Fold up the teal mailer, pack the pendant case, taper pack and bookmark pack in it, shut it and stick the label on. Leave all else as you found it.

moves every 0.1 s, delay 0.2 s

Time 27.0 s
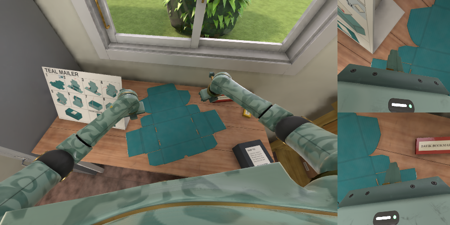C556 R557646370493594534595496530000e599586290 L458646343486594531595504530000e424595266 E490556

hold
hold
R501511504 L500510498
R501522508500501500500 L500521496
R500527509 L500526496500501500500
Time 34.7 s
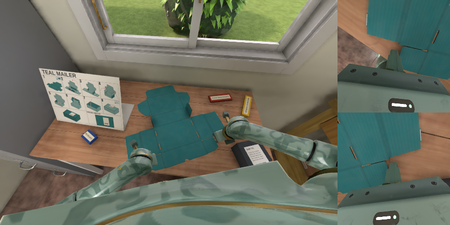C556 R573665317498598521595496530000e624582261 L476665284489598519595505530000e423609231 E490556

R493500498 L507501502
hold
hold
R498494499 L503494502
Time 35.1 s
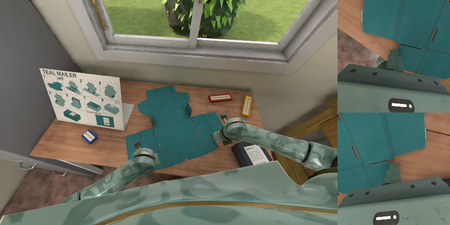C556 R571666316498598521595495530000e622584261 L478665285489598519595505530000e425609232 E490556

R495486499 L504487502e502500502
R491478497 L508478502e507501502
R489476496 L510475502e511503501
R497494499 L502493500
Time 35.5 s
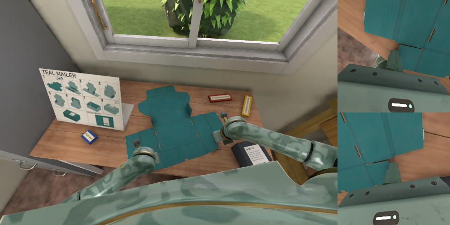C556 R570662316499598521595494530000e623583261 L478662285488598518595506530000e426610232 E490556

R507515502 L492514497
R507522502 L493521498
R500516500 L499516500
R496499498 L504500501
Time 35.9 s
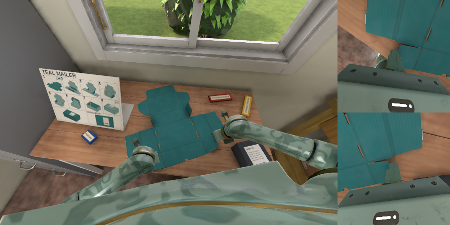C556 R571662316498598521595495530000e624582261 L478661284489598519595505530000e426610231 E490556

R493484497 L508483502500500499500
R487476495499500503500 L514475503501500497500
R481475494498500506500 L519475505502500494500e510501503
R475478492497500509500 L525478507502500491500e508500506
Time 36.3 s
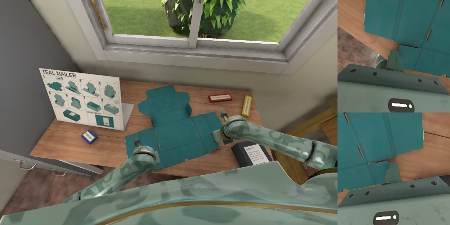C556 R569660316499598521595495530000e623582261 L479660285489598519595505530000e426610232 E490556

R471484491496500511500 L529483508502500489500e508501508
R466493489491499510500 L534493509499500487500e511501511
R466497489489499507500 L535498510496501488500e515500514
R466506488492499504500 L533505510496501492500
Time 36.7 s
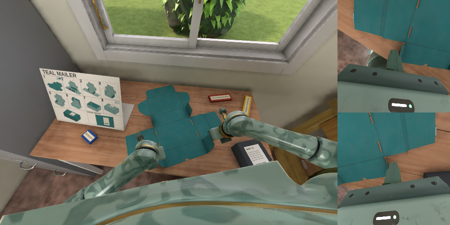C556 R559652312487598516595508530000e624581263 L489652288502598521595492530000e430610234 E490556

R468514489 L531513509
R474519491 L526518508
R480520493 L520520506
R487517495 L513518504
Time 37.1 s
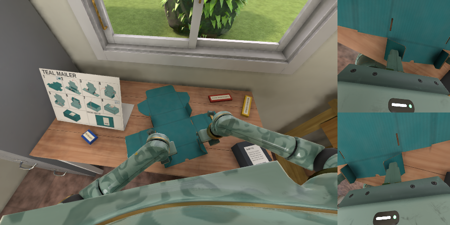C556 R545656308482598506594515530000e616588266 L503655292511598516594485530000e439610239 E490556

R492514497 L507514502
R497510499 L503509501
R498506499 L501506500
R500503499 L501504499
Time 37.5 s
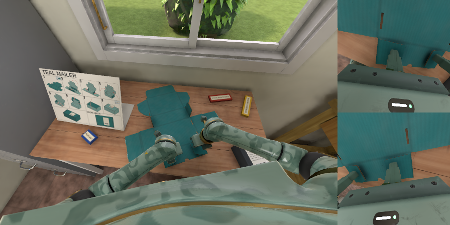C556 R540663306482598506594515530000e610594265 L508663294511598516594485530000e444610242 E490556

R501501500 L500501499
R505491501500500499500 L496491498499500501500
R511479503501500498500 L489479496499500502500e495501497
R519472506502500496500 L481473493499500504500e492501494
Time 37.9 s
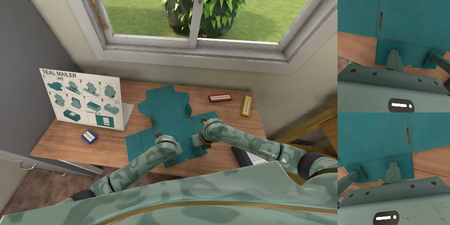C556 R540663306482598506594515530000e610594264 L508663294511598516594485530000e444610242 E490556

R526475507502499494500 L474475491498501505500
R535486504502495494500 L472483491498507504500
R541496497502491495500 L472491493499514503500
R535501483503489495500 L474496503500517502500
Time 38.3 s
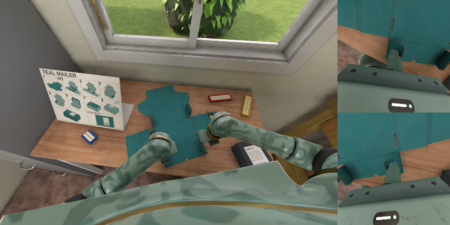C556 R549653308488599509595508532000e616589266 L500653291506599514595490528000e441611240 E490556

R525503470503489495500 L478497514500517501500
R508504466503489495500 L484498523499517501500
R495504469502489496500 L490500529499518501500
R492503481501493497500 L493500531499518501500
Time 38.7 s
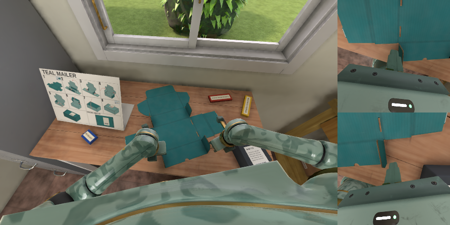C556 R563654300494599512589500546000e626579261 L490651294507599513600492504000e431609241 E490556

L495500530499517501500
L503503529500517500500
L511505527500517500540
L519507521500517501540
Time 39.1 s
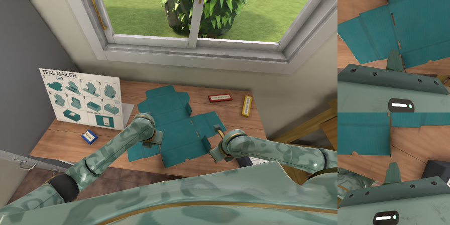C556 R560655293496599513584496554000e626580258 L487651307508599509597494478000e429604252 E490556

L525509516500518501540
L528509513500518500540
L528509513500518500540
L528509513500517501524
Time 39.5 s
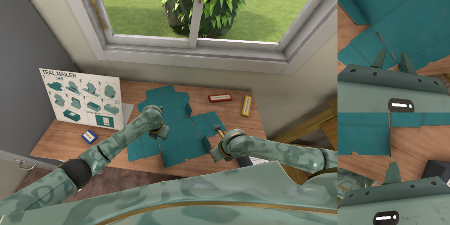C556 R560655293496599513584496553000e626580258 L496655315509599506588494453057e436601262 E490556

L526509512500516501500
L516505507500510500500
hold
L500499499
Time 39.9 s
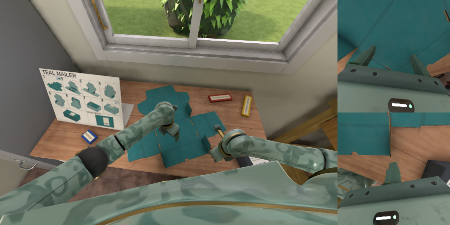C556 R560655293496599513584496553000e626580258 L507659321509600503574495433096e448596270 E490556

hold
L501501500501501500500
R499500501 L501505500501507500500
R497500503 L501509500501514500500
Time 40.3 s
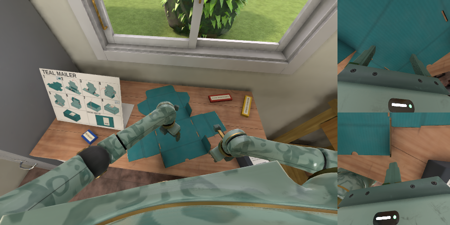C556 R560655293496599513584496553000e626580258 L508659321510599503573495432096e450596270 E490556

R496500504 L501510501502517500500
R496500504 L501510500502516501500
R497501504 L501510500501510501500
R497500505 L501509500
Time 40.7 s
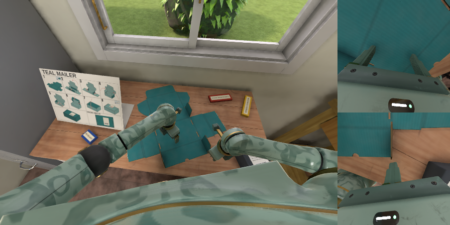C556 R559655294496599513584496553000e625581259 L509663321510599503559497419096e450595271 E490556

R496495507 L500508499
R495490511 L500510499
R494485518 L499512499
R493482523 L499513498
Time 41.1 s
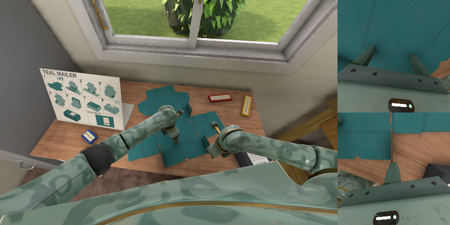C556 R558654297496599513584496553000e624583261 L509665322509600505554499416095e452595272 E490556

R492483530
R490487535
R489493539
R489499539 L500513498498500498500
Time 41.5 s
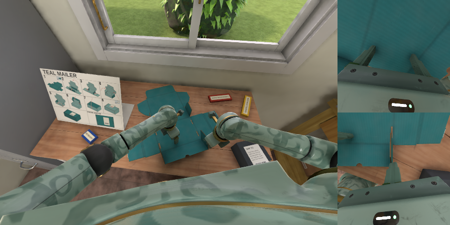C556 R555646307496599512584496554000e621583267 L509665322508600505554500416095e452595272 E490556

R490507537
R491512532
R495512521
R499508507
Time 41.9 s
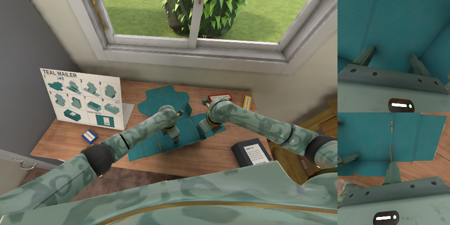C556 R550645322496599513584496553000e614586275 L509665322509599505554500416095e453595272 E490556

R505501489
R510496474500499500500
R512498467
R511500471
